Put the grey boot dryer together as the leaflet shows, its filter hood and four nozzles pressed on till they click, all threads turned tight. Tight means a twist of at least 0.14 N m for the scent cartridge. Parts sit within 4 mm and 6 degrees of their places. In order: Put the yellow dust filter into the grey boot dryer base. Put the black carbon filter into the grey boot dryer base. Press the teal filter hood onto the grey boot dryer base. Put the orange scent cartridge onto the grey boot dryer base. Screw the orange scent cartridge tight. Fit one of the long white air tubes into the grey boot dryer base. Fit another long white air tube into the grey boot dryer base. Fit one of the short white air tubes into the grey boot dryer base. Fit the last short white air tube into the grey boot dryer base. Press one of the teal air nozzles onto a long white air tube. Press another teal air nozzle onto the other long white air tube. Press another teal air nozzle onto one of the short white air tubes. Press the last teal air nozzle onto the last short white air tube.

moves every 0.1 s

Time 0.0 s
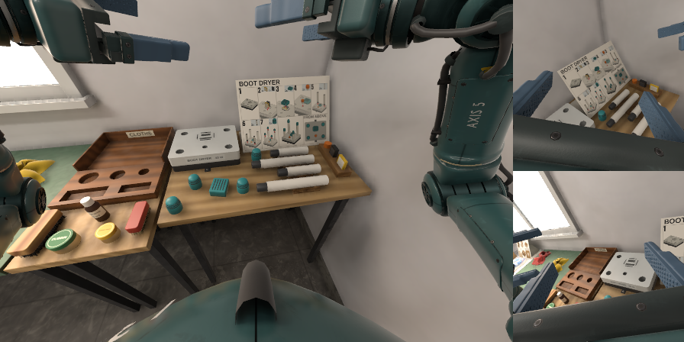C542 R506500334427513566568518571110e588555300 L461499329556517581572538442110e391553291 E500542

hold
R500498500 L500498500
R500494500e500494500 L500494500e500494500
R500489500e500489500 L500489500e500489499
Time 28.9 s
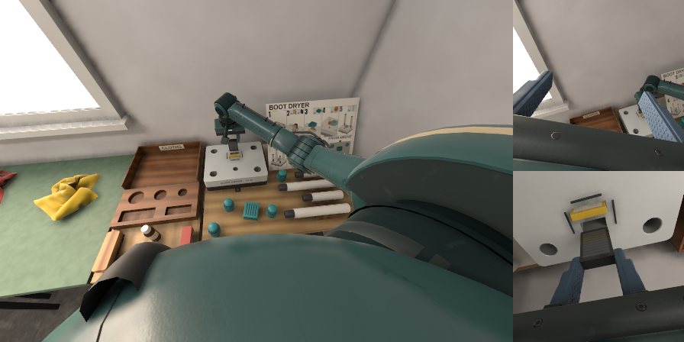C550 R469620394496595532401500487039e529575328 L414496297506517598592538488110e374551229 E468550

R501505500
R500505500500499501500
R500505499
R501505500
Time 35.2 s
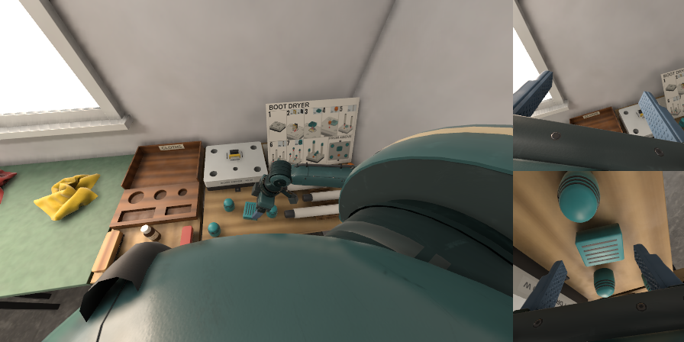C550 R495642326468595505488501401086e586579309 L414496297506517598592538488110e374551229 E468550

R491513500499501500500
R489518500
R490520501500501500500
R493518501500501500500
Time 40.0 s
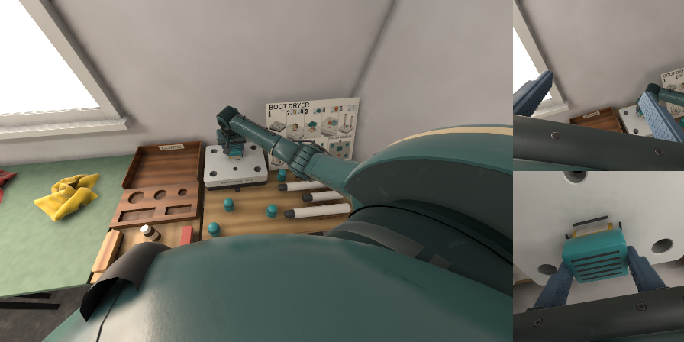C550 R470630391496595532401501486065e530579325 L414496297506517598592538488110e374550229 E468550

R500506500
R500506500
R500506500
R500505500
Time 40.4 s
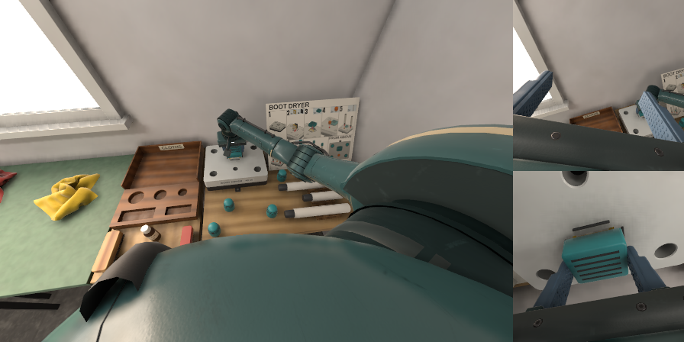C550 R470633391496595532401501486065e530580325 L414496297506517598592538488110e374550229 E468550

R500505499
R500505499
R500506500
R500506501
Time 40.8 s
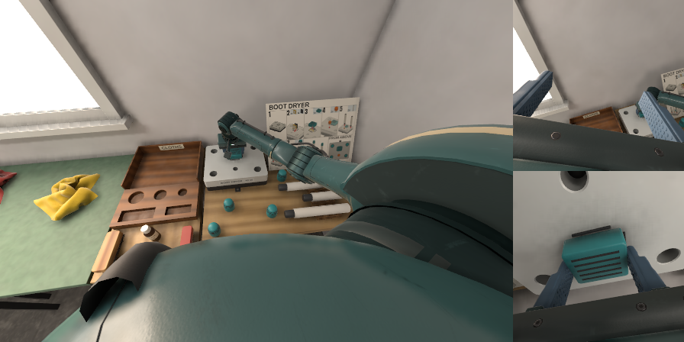C550 R470636391496595532401501486065e529581324 L414496297506517598592538488110e374550229 E468550

R500506500
R500507500
R500509500
R500512500
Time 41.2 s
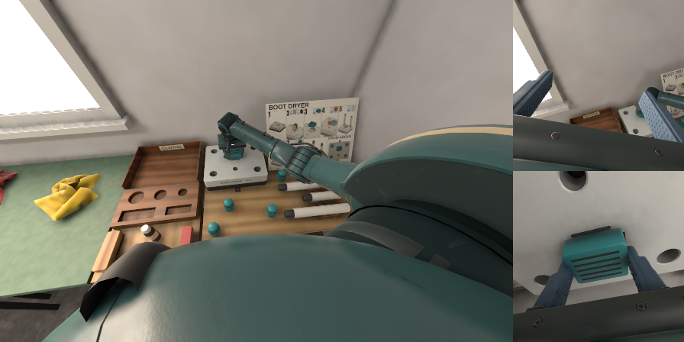C550 R470636392496595532401501486065e528581325 L414496297506517598592538488110e374551230 E468550

R501514500
R501517500
R501519500
R501522500
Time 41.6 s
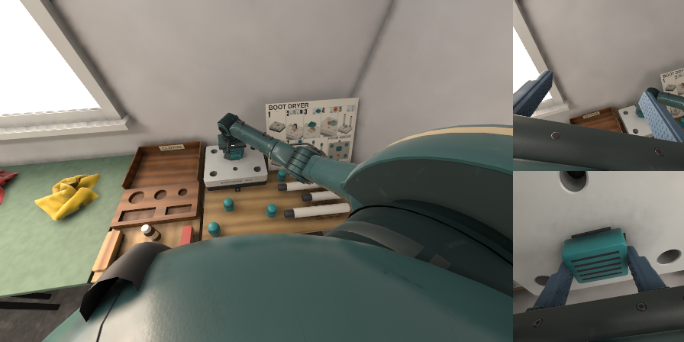C550 R469636392496594533401501486065e528581325 L414496297506517598592538488110e373551230 E468550

R500523500
R499503502
R500503501
hold
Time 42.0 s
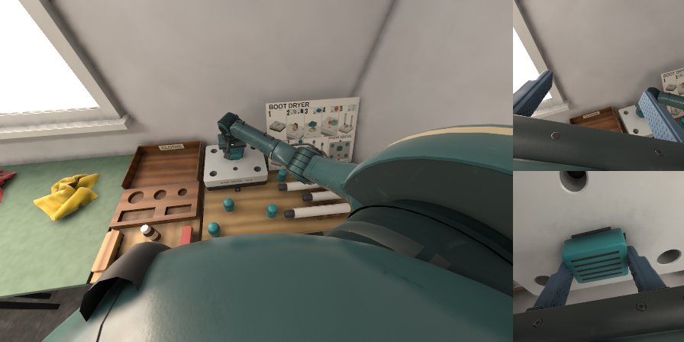C550 R470636391496594533401501486065e529581324 L414496298506517598592538488110e374550229 E468550

hold
hold
hold
R500501501500500500500
hold
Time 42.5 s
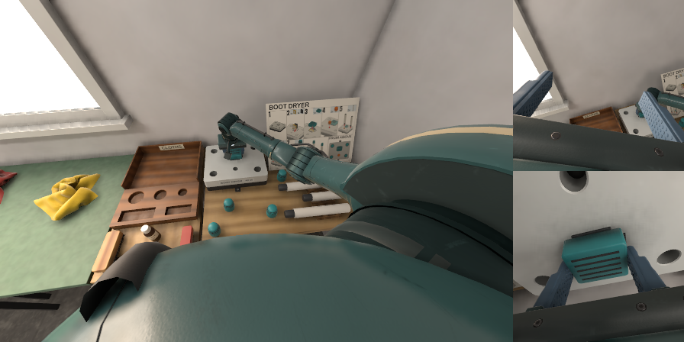C550 R470636391496594533401501486065e529581324 L414496297506517598592538488110e374550229 E468550

hold
hold
R500500500
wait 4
R500500500500500500513
hold
hold
hold
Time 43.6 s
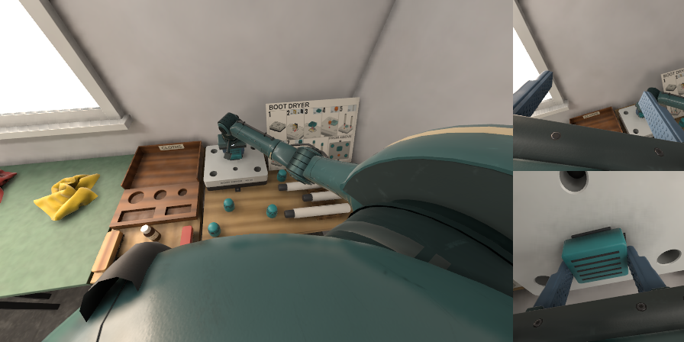C550 R470636391496594533401501486065e529581324 L414496297506517598592538488110e374550229 E468550

hold
hold
hold
hold
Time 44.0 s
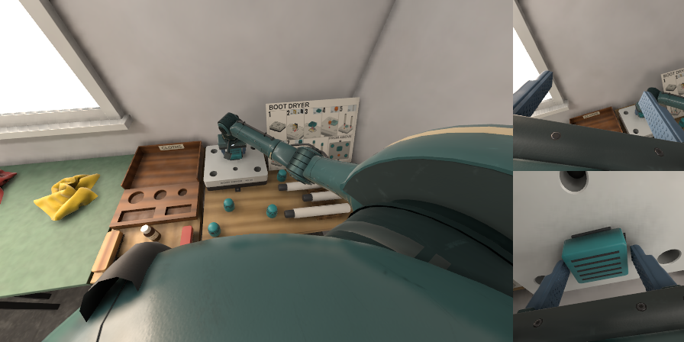C550 R470636391496594533401501486078e529581324 L414496297506517598592538488110e374550229 E468550

R501495498
R502484494499499500500
R512479491498497499500
R528481490498493498500
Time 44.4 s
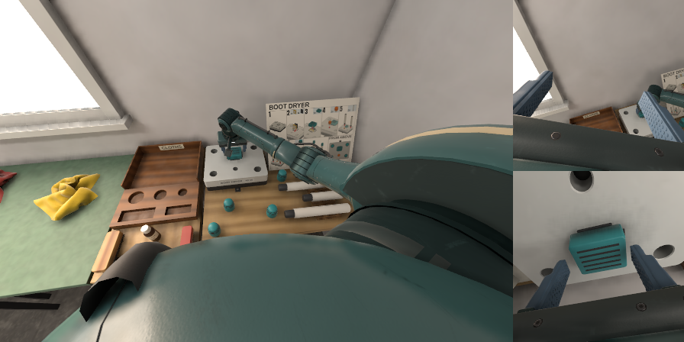C550 R471631389496595532401501485078e533581324 L414496297506517598592538488110e374550229 E468550

R542487492497490498500
R548493494496488498500
R549497495496488498500
R550499495496489497500
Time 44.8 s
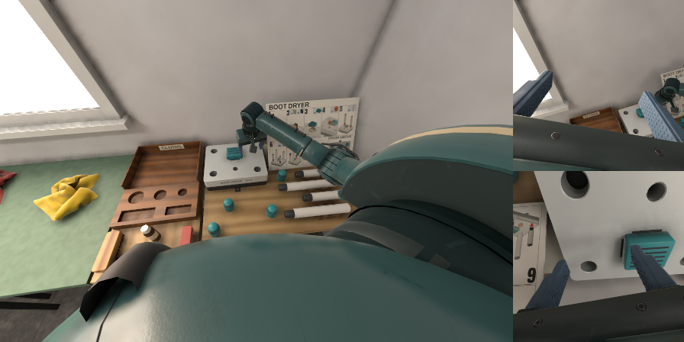C550 R492626386494596526405503468078e553582323 L414496297506517598592538488110e374551229 E468550

R550500495497489497500
R550501496497488498500
R550501496496488497500
R550502497496489497500
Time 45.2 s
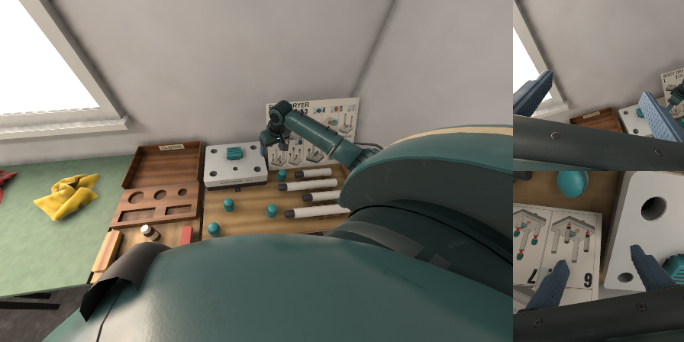C550 R514627384494598520413504451078e571579320 L414496297506517598592538488110e374551229 E468550

R549503497496489498500
R549503497497489498500
R550503497497489497500
R550504496496489497500
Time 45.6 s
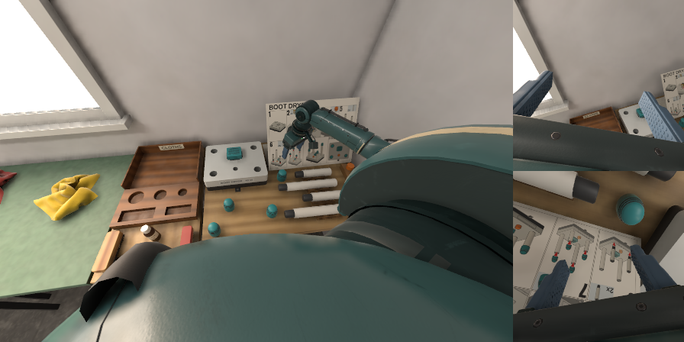C550 R537628382494599513422504437078e586572316 L414496297506517598592538488110e374551229 E468550

R550504497496489497500
R550504497497488497500e523477493
R550505497497488497500
R550506497497489497500
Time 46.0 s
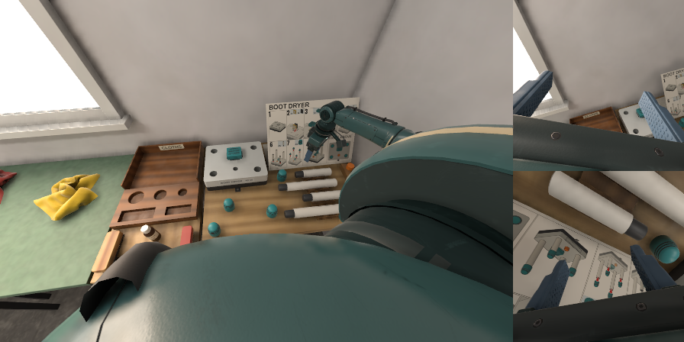C550 R556630381496600508433504425078e597562312 L414496297506517598592538488110e374551229 E468550

R550506498496489498500
R550506498496488498500
R550506498497490497500
R549507498498492498500
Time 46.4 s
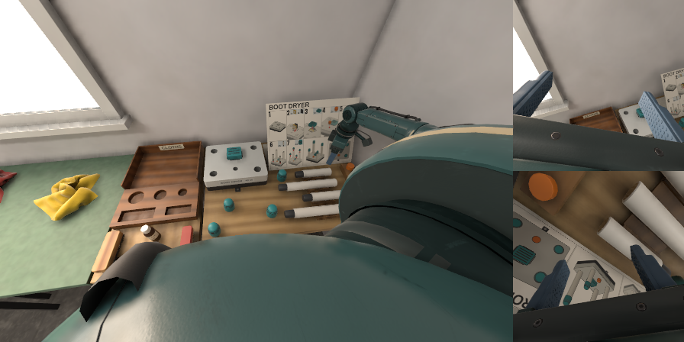C550 R581633380499600502448501414078e601556309 L414496297506517598592538488110e374550229 E468550

R548508498499495499500
R545509499
R538509499
R528510499500500499500
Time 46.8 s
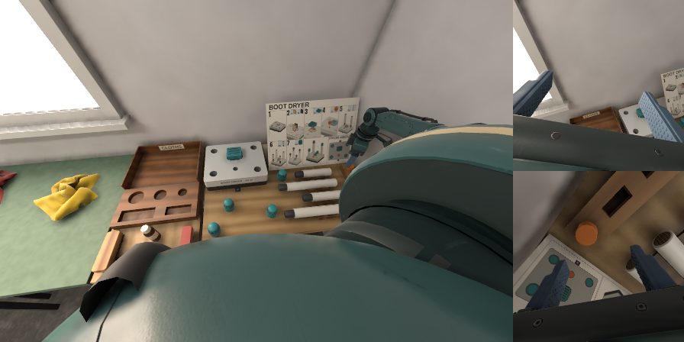C550 R601637379499600501452500412078e602555308 L414496297506517598592538488110e374550229 E468550

R517508499
R506504500
hold
hold
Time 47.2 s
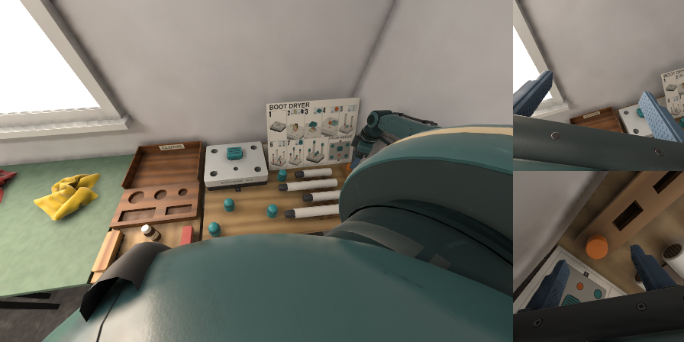C550 R605638379502600500451501413078e602557309 L414496297506517598592538488110e374551229 E468550

hold
R501501499500499503474
L501500500
hold
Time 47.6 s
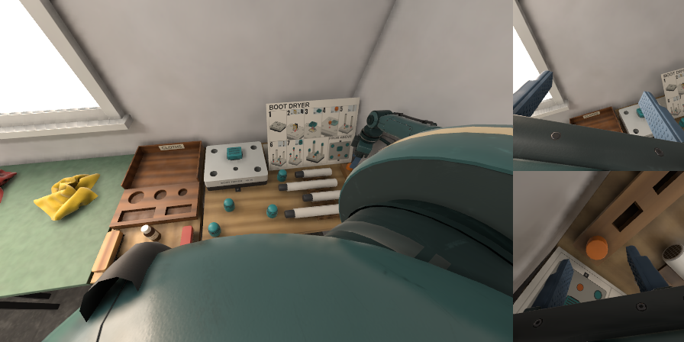C550 R605639379502600500451501413064e602557309 L414496297506517598592538488110e374551229 E468550

hold
hold
hold
R502505501
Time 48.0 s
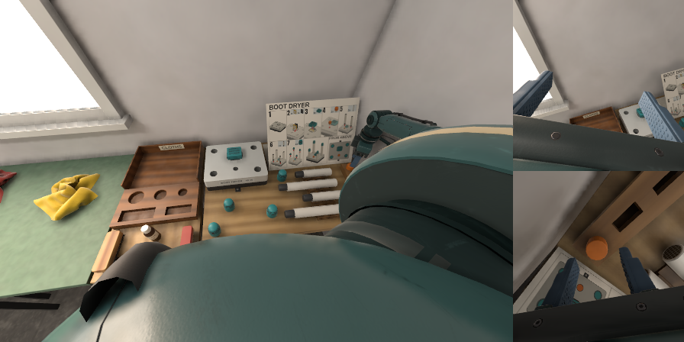C550 R605639379502600500451501413052e602557309 L414496297506517598592538488110e374551229 E468550

R502512501501498504500
R502520501
R502524501500498505500
R502523500
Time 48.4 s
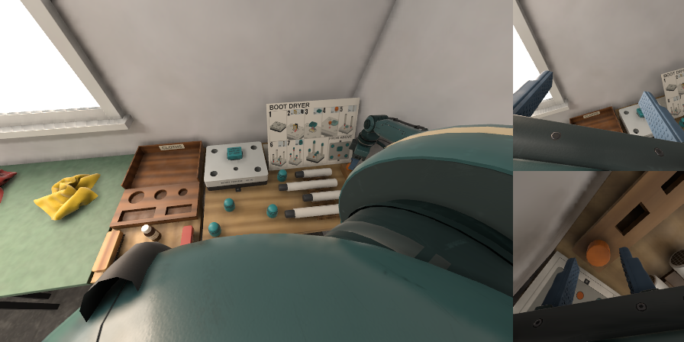C550 R606644380503600500451501413052e599562310 L414496297506517598592538488110e374551229 E468550

R501519499500497506500
R501513499
hold
hold
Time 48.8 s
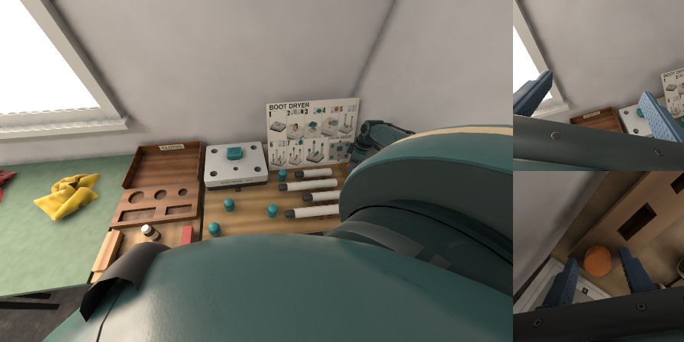C550 R606649380503600499451501413052e596565311 L414496297506517598592538488110e374551229 E468550

hold
R501503499501497506475
hold
hold
hold
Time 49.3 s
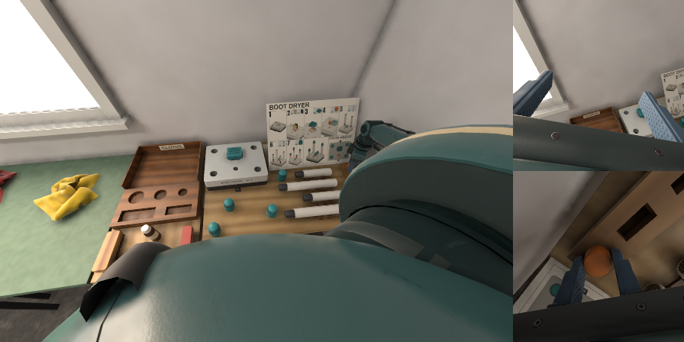C550 R606649380503600499451501413031e596565311 L414496297506517598592538488110e374551229 E468550

hold
hold
R501495500
R500482499
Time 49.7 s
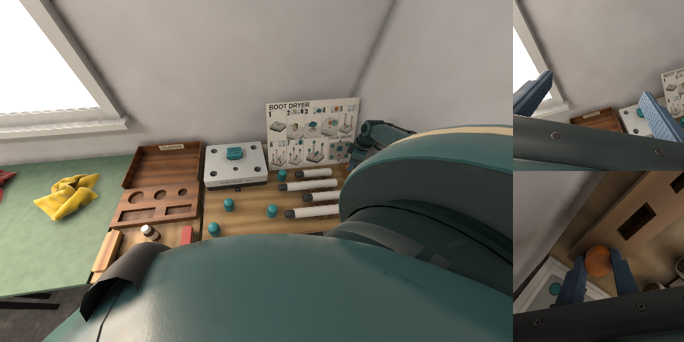C550 R604648379501600500452501413030e596565310 L414496297506517598592538488110e374550229 E468550

R490471499
R473469495
R454477494499496502500
R448483494500493500500
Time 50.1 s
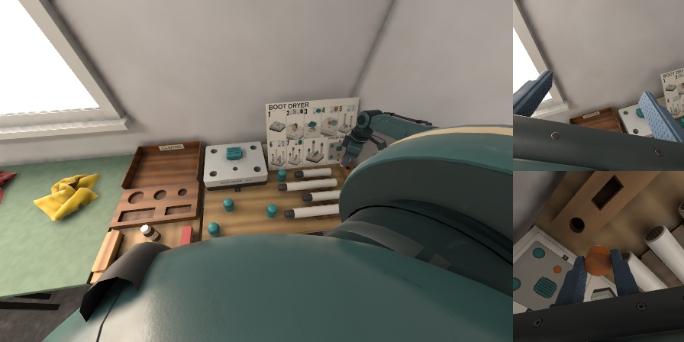C550 R594638378498600500455500411030e602557308 L414496297506517598592538488110e374551229 E468550

R447485495500487500500
R448486494500479500500
R448487495501474501500
R448488495501472501500
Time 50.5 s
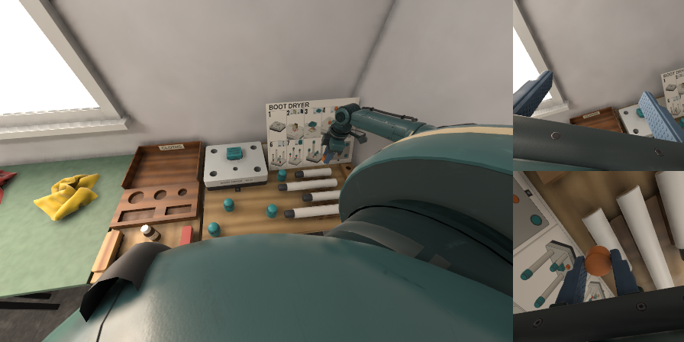C550 R568631376498600501488501401030e602556309 L414496297506517598592538488110e374551229 E468550

R448489494501472500500
R448489494502472500500
R448490495502473500500
R448490495501473500500
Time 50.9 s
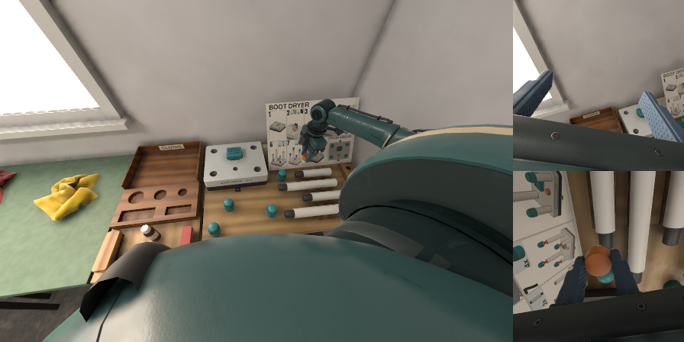C550 R545626373497600502530503405030e595562313 L414496297506517598592538488110e374551229 E468550

R447491495501472500500
R447492495501472500500
R447492494501473500500
R448492495501473500500
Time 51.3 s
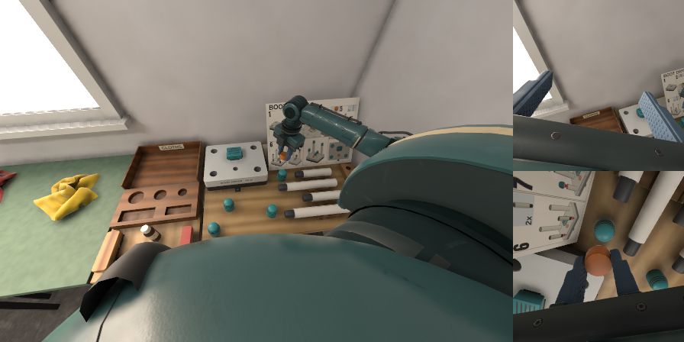C550 R521622371496600503567504426030e583569320 L414496297506517598592538488110e374551229 E468550

R448493495502473500500
R447494495502473500500
R446496495501473500500
R447497495501472500500
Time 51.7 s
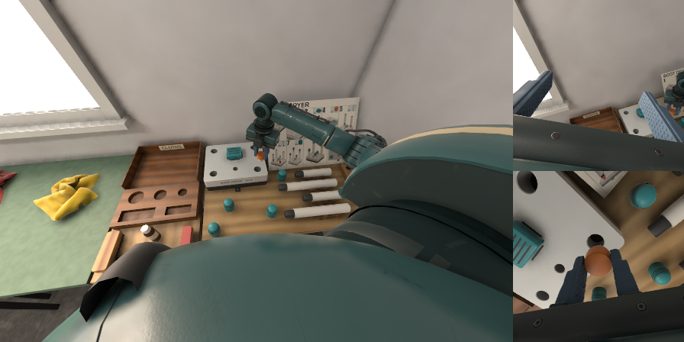C550 R497619369496600503592505461030e566573327 L414496297506517598592538488110e374551229 E468550

R448499495501473501500
R451502495502475501500
R459507496502478500500
R471511497501483500500
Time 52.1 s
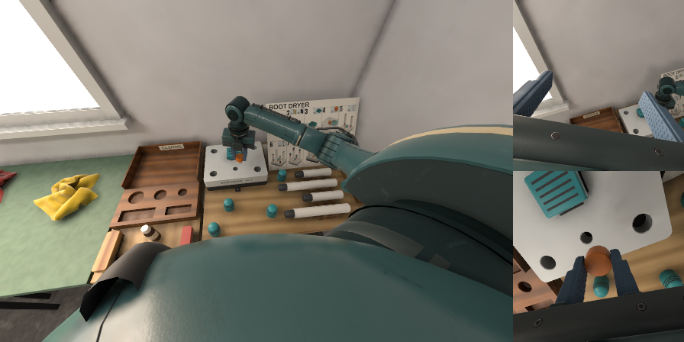C550 R478621367495600503600506497030e549574330 L414496297506517598592538488110e374551229 E468550

R484511498500489500500
R494505499
R499501500
hold
R500500500500500500500
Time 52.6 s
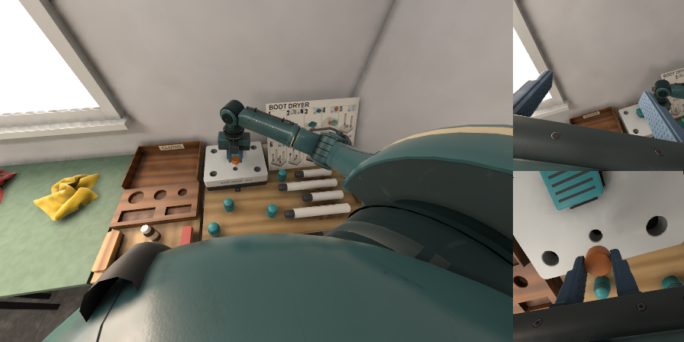C550 R475623366494600503600506503030e545574330 L414496297506517598592538488110e374551229 E468550

R500502501
R499506503500500499500
R497510505500501498500
R496511506500501497500
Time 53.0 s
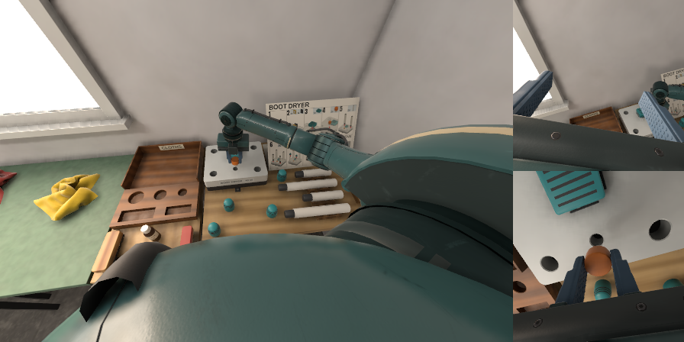C550 R474626368496600503600504503030e543574330 L414496297506517598592538488110e374551229 E468550

R496510506500501497500
R497508505500501498500
R499506503
hold
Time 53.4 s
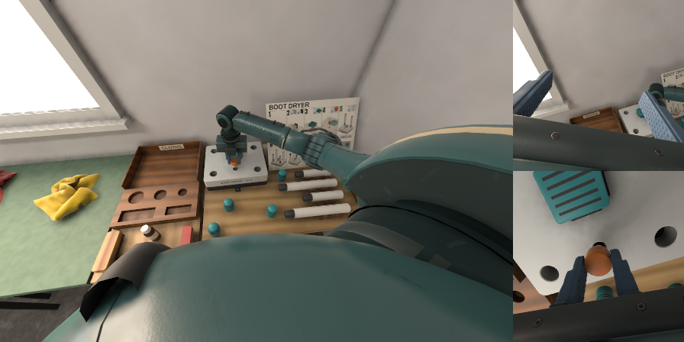C550 R473629370499600503600501502030e539574330 L414496297506517598592538488110e374551229 E468550

hold
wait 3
R499500500
hold
hold
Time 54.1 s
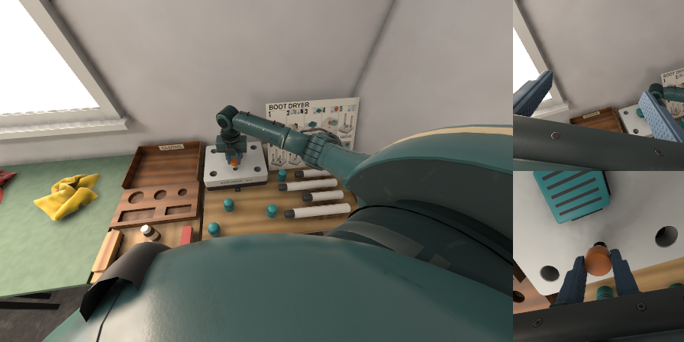C550 R473629370499600503600501502030e538574330 L414496297506517598592538488110e374551229 E468550

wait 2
R501502500
R501504499
R501505500
R500505500
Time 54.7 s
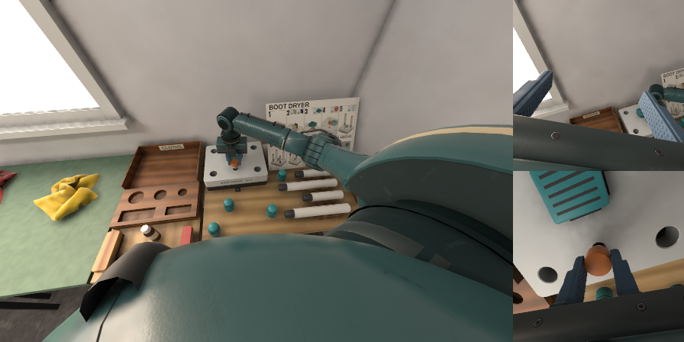C550 R473631370499600503600501502030e539575330 L414496297506517598592538488110e374551229 E468550

R500505500
R500506500
R500506500
R501505500
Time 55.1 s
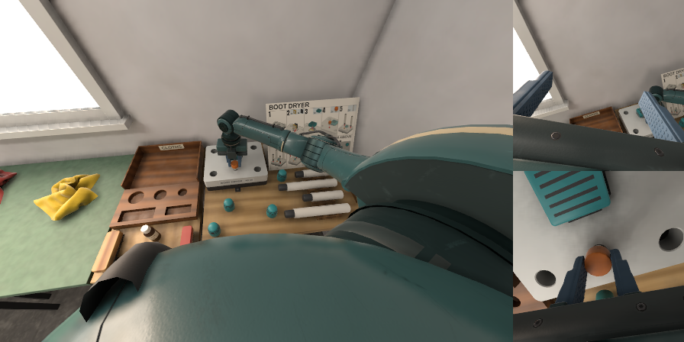C550 R473633369499600503600501502030e538575329 L414496297506517598592538488110e374551229 E468550

R501505500
R500507501
R499507501
R500505501501500499500
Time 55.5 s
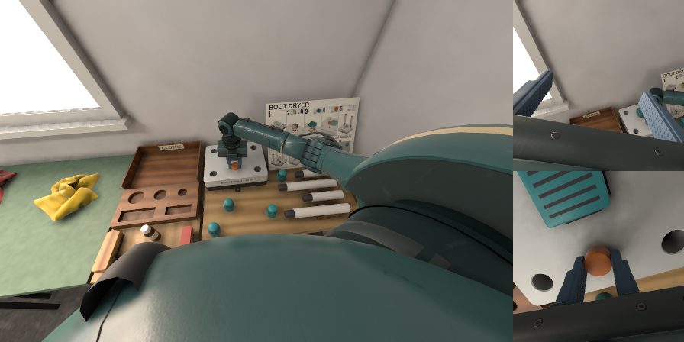C550 R473636369499600502600501502030e538576329 L414496297506517598592538488110e374551229 E468550

R500500500500500500500
R500500501500500500500
hold
hold
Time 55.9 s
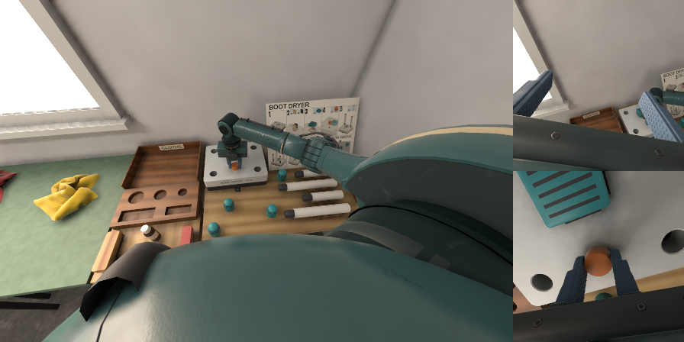C550 R473636369499600502600501502030e538576329 L414496297506517598592538488110e374551229 E468550

hold
hold
R500500501501522501500
R500500501500544501500
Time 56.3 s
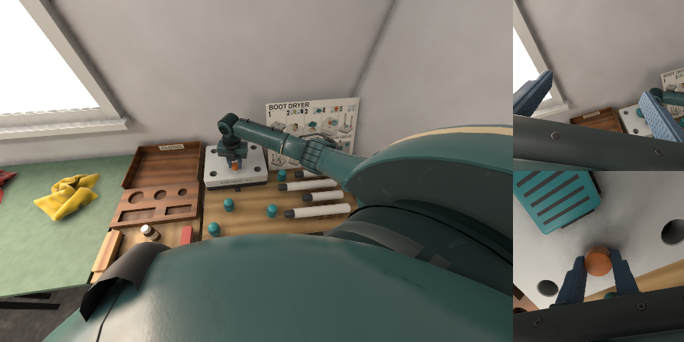C550 R473636369500600503598501479030e538577328 L414496297506517598592538488110e374551229 E468550

R500500501500551502500
R500500501500551502500
R500500501500551502500
R500500501500551502500
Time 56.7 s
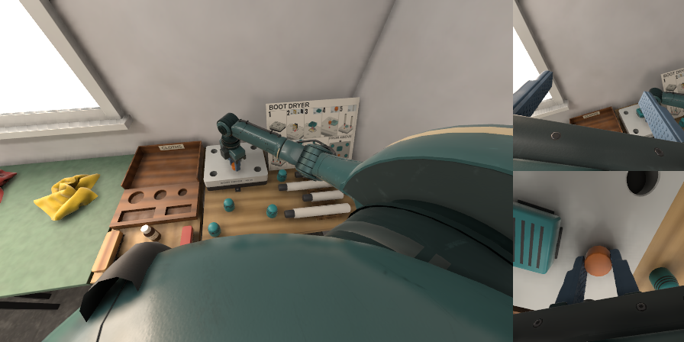C550 R473636369501600502555502417030e535580326 L414496297506517598592538488110e374551229 E468550

R500500501501551503500
R501500501501551503500
R501500501501550502500
R501500501500550501500
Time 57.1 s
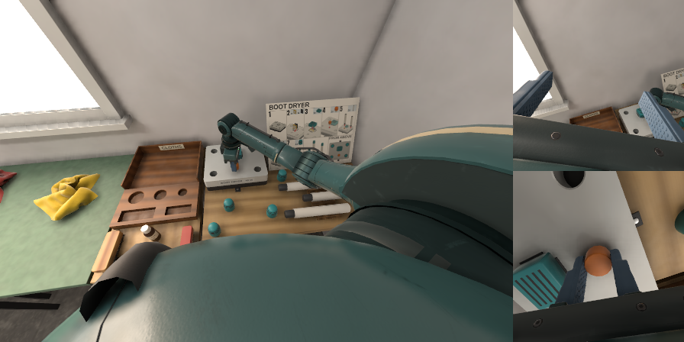C550 R473636369500600503481503402030e533584322 L414496297506517598592538488110e374551229 E468550

R501500501500551501500
R501500500500551502500
R501500500500551502500
R501501500500551502500
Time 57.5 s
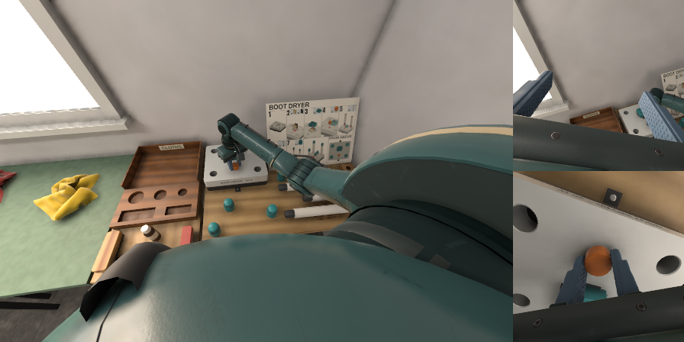C550 R473636369500600503423502436030e530587319 L414496297506517598592538488110e374551229 E468550

R501501500499551502500
R501501500499551502500
R501501500500551502500
R501501500500551502500
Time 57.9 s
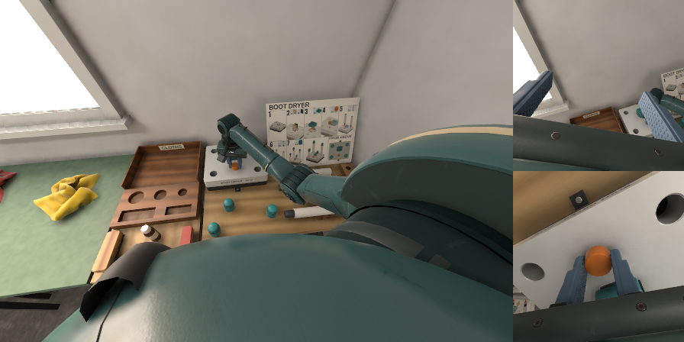C550 R473636370500600503402500518030e526590315 L414496297506517598592538488110e374551229 E468550

R501501500500551503500
R501501500500551503500
R501501500500551503500e491504492
R501501500500551502500
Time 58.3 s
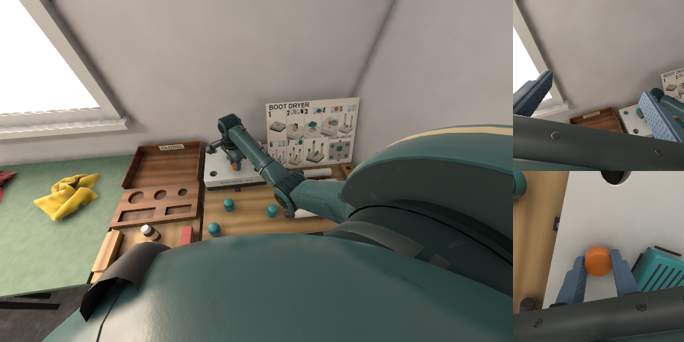C550 R473636369500600502443498582030e520591310 L414496297506517598592538488110e374551229 E468550

R501501500500551502500
R501501500501551502500
R501501501501551502500
R501501501501551502500
